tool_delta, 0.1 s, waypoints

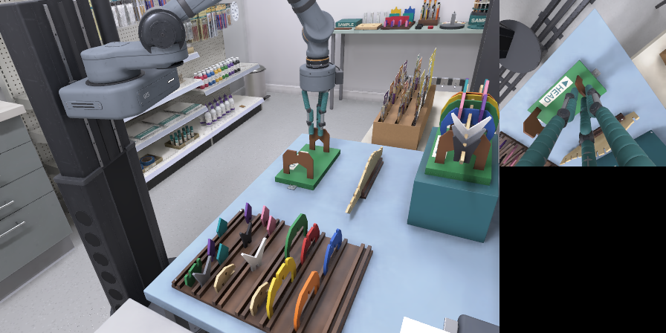R 167 453 988, -1 100 1, 51 -1 86, 18. Base. Camera 1342, -5 49 87, 100 9 0

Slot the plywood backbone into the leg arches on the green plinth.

R500499478500499500500 B500500500
